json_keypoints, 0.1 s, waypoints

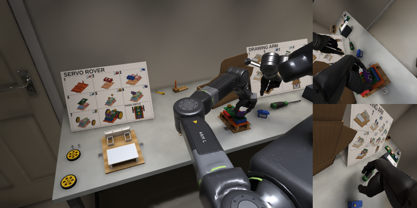R 428 -500 110, 0 0 -100, 19 -98 0, 36, tips 15 22 124, 24 72 125, 6 72 125, -10 40 66, -22 39 60. L 395 -286 90, 16 8 -98, 28 95 13, 24, tips 15 -20 124, 16 -73 125, 6 -45 63, -11 -43 56, -22 -42 51. Base. Camera -22 424 667, 70 -42 -57, -54 -84 -4
{"right": {"points": [428.0, -499.4, 230.4, 422.4, -472.3, 110.3, 433.0, -526.8, 110.4], "thumb": [15.1, 21.5, 124.3], "index": [24.0, 71.9, 124.9], "middle": [6.3, 72.2, 125.3], "ring": [-9.6, 39.8, 66.4], "little": [-21.6, 39.4, 59.9]}, "left": {"points": [375.3, -296.2, 207.6, 401.2, -265.6, 92.4, 388.8, -307.2, 86.8], "thumb": [15.5, -19.9, 124.2], "index": [15.8, -72.6, 125.2], "middle": [6.5, -44.8, 63.0], "ring": [-10.5, -43.0, 56.1], "little": [-22.0, -41.8, 50.6]}, "base": [0.0, 0.0, 0.000]}

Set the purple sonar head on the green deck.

{"right": {"points": [428.3, -499.4, 230.3, 422.6, -472.5, 110.2, 433.2, -526.8, 110.3], "thumb": [15.1, 21.9, 124.3], "middle": [6.2, 72.4, 125.4], "ring": [-9.7, 39.8, 66.5], "little": [-21.5, 39.4, 60.0]}, "left": {"points": [377.0, -299.5, 205.5, 401.3, -276.6, 89.4, 393.2, -303.9, 85.8], "thumb": [17.2, -44.8, 117.3], "index": [18.2, -48.3, 118.1], "middle": [6.5, -44.8, 62.9], "ring": [-10.7, -43.3, 56.1], "little": [-21.6, -41.9, 50.5]}, "base": [0.0, -0.1, -0.001]}
